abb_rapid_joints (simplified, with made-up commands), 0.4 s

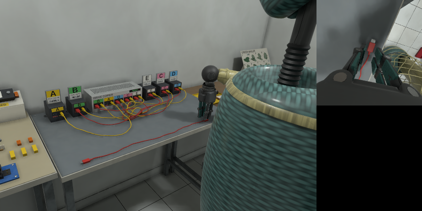R joints 105 118 77 136 -95 -96 138, 331 -577 39, -1 -1 -100, -88 48 1, 26. Torso joints 564. Base. Camera 113 577 598, 36 -84 -41, -91 -42 6
MoveAbsJ [105.5,117.7,76.7,136.4,-94.7,-96.1,138.1], v10, fine, tool0;
g_MoveTo 25.7;
Set_torso [564.4];
Set_base [0.0,0.0,0.0];

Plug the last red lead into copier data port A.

MoveAbsJ [104.6,118.0,74.1,136.2,-97.0,-93.4,137.8], v60, fine, tool0;
